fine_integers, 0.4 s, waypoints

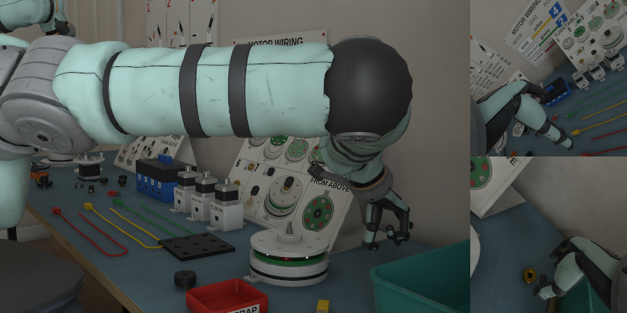R 554 -404 63, 0 1 -100, 93 -36 -1, 23, tips 13 15 90, 13 64 91, 5 37 62. L 479 291 308, -1 0 -100, -100 0 1, 81, tips 13 10 103, 18 -89 104, 3 -90 105. Base. Camera -202 -724 339, 76 64 -16, 64 -76 0
55421,-40413,6299,-25825,-17749,-13,2293,1334,1493,9022,1348,6435,9082,528,3658,6204,47925,29100,30804,22189,-22170,-42,8060,1271,1032,10331,1782,-8903,10426,342,-8953,10525,0,0,0

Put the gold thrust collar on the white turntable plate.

55439,-40658,5927,-25944,-17689,-4,2382,1334,1393,9022,1348,6435,9182,529,3653,6258,47898,29115,30789,22184,-22163,-35,8060,1271,1032,10331,1782,-8903,10426,342,-8953,10525,3,-7,-1
